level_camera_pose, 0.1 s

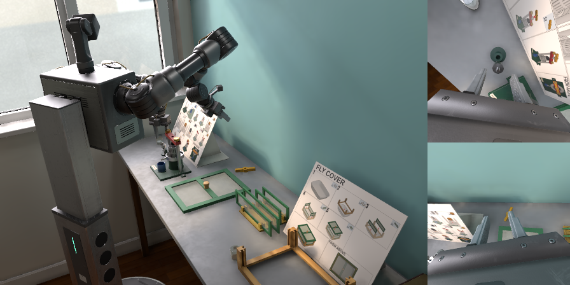R -5 697 1822, 52 74 43, 64 0 -77, 40. L -346 886 2095, 1 100 0, 94 -1 -34, 52. Base. Camera 1002, -3 41 91, 100 7 0
R499674705552574543564500423040 L414721774501600500594499466052 B500500500

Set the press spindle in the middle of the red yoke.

L413727774500600500594500466052
